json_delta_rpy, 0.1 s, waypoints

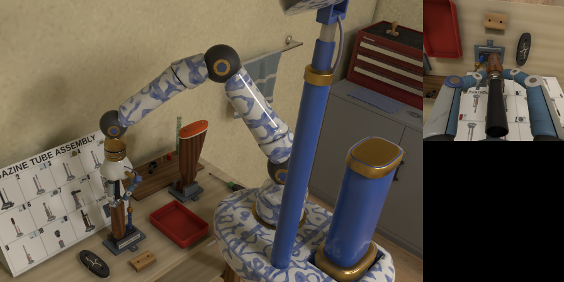R 414 318 188, 0 0 -100, 44 90 0, 31, tips 0 -21 147, 22 12 147, -21 11 147. Base. Camera -488 926 1095, 56 -62 -54, -71 -70 7

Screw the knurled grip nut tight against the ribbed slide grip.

{"arm": {"position": {"x": -0.2, "y": 0.6, "z": 0.4}, "rotation": {"roll": 0.0, "pitch": 0.0, "yaw": -21.5}, "grip": 0.13, "thumb": {"thumb_x": 0.0, "thumb_y": 7.0, "thumb_z": -3.0}, "index": {"index_x": -10.0, "index_y": -5.0, "index_z": -4.0}, "middle": {"middle_x": 11.0, "middle_y": -5.0, "middle_z": -5.0}}, "base": {"forward": 0.1, "left": 0.1, "turn_left": 0.0}}
